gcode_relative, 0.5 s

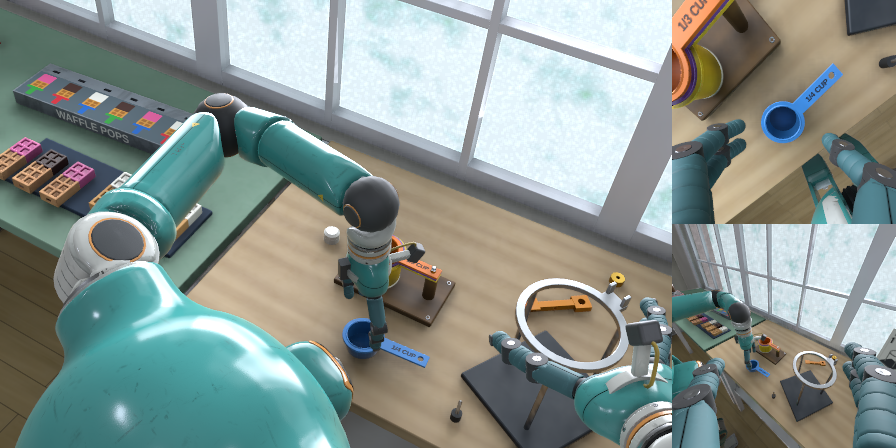R 293 -227 409, 57 73 -37, 81 -57 11, 126, tips 0 -75 146, 12 74 147, -12 74 147. L 352 84 85, 5 -2 -100, -48 -88 0, 83, tips 0 51 146, 12 -50 147, -12 -50 147. Base. Camera -198 -360 988, 51 48 -71, 72 -69 5

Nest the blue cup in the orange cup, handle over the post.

T2 G91 G1 X1.7 Y0.6 Z-27.2 A1.0 B1.6 C0.0 S73.4
T2 M100 (thumb) 0.0 -6.2 0.0
T2 M100 (index) 0.0 5.4 0.0
T2 M100 (middle) 0.0 4.4 0.0
